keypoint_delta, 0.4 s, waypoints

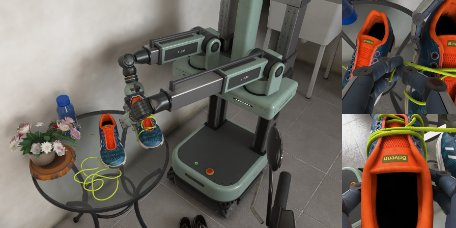R -133 959 1147, 24 83 -51, -91 1 -41, 74, tips 0 -48 145, 12 43 146, -12 42 147. L -175 927 1051, -31 76 56, 87 0 49, 0, tips 0 2 145, 12 -2 146, -12 -1 146. Camera 1758, 0 64 77, 100 -1 0

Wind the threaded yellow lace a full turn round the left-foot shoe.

R507543484481507501507505515t500526496i500477496m500478497 L502550486500500500500500500t500478486i500517490m500516492
